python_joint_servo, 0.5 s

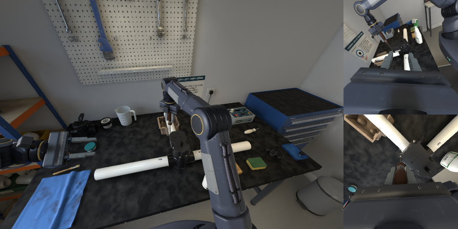R joints -23 47 -19 49 -6 88 -125, 601 -134 285, 2 0 -100, -70 -71 -1, 27. L joints 56 10 35 100 46 87 36, 403 210 374, 14 -94 -30, -88 3 -48, 42. Torso joints 577. Base. Camera 55 -18 745, 78 -18 -60, -23 -97 0
right.servo_j([-0.398, 0.828, -0.327, 0.853, -0.107, 1.531, -2.190])
right.gripper.move(0.027)
left.servo_j([0.976, 0.169, 0.614, 1.743, 0.803, 1.511, 0.633])
left.gripper.move(0.042)
torso.move(0.577)
base.move(0.000, 0.000, 0.000)

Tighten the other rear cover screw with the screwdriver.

right.servo_j([-0.489, 0.868, -0.566, 0.872, 0.069, 1.516, -1.064])
right.gripper.move(0.000)
left.servo_j([0.974, 0.171, 0.614, 1.742, 0.803, 1.510, 0.635])
